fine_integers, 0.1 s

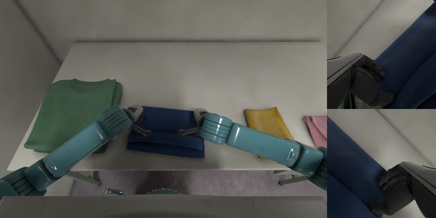R 396 -131 821, -4 1 -100, 99 -13 -4, 41, tips 15 19 125, 21 75 125, 4 75 125. L 411 101 821, -4 1 -100, -99 13 4, 41, tips 15 -18 124, 21 -75 125, 4 -74 125. Base. Head 0 57. Camera 128 0 1376, 54 0 -84, 0 -100 0
39605,-13071,82148,-23327,-20550,418,4105,1493,1859,12461,2100,7456,12549,415,7472,12542,41071,10113,82108,20569,-23389,-554,4102,1513,-1812,12429,2104,-7472,12523,388,-7356,12529,0,0,0,1,9985

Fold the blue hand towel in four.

39319,-13071,82048,-23368,-20591,319,5071,1496,1398,12369,2101,8018,12453,417,7943,12514,40771,10113,81908,20569,-23390,-554,5196,1519,-1388,12431,2105,-8199,12544,390,-7987,12543,-2,-8,0,1,9980
